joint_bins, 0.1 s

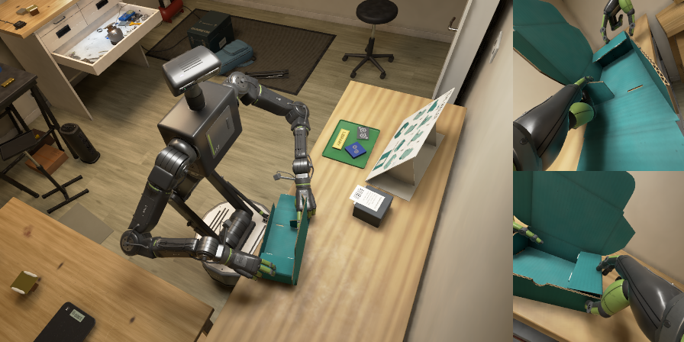R joints -20 51 16 125 52 -48 19, 420 -329 930, 27 24 -93, 95 5 29, 67, tips 17 13 124, 25 95 124, 4 95 124, -10 41 66, -21 39 59. L joints 46 28 -73 100 44 -32 11, 458 -62 860, 17 -33 -93, -47 80 -37, 0, tips 20 -89 78, 36 -139 101, 6 -40 64, -10 -38 58, -22 -38 54. Torso joints 452. Base. Camera 751 -705 2138, -36 49 -79, 87 47 -11

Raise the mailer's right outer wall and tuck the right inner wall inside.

123 124 130 128 125 136 123 174 128 128 128 128 128 128 128 128 128 128 128 128 128 128 128 128 128 128 128 128 128 128 0 128 128 128 128 128 128 128 128 128 128 128 128 128 128 128 128 128 128 128
